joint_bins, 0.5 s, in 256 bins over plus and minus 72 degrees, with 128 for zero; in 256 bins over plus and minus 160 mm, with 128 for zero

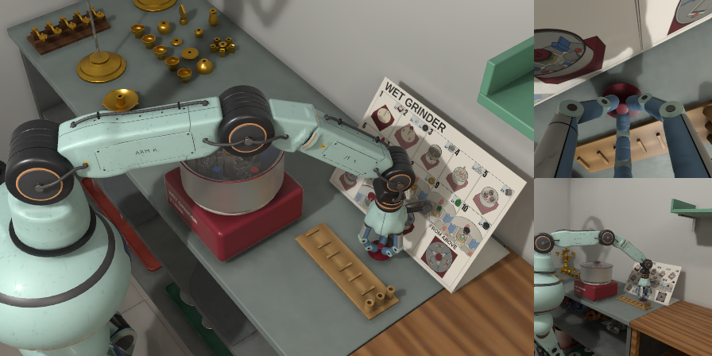R joints 28 73 48 3 54 117, 584 -323 25, 0 0 -100, -84 -54 0, 12, tips 0 -14 145, 11 7 144, -12 7 145. Torso joints 312. Base. Camera -258 -1009 1365, 41 55 -73, 80 -60 0

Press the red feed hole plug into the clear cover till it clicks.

128 114 140 127 130 126 0 128 128 128 128 128 128 128 128 128 128 128 128 128
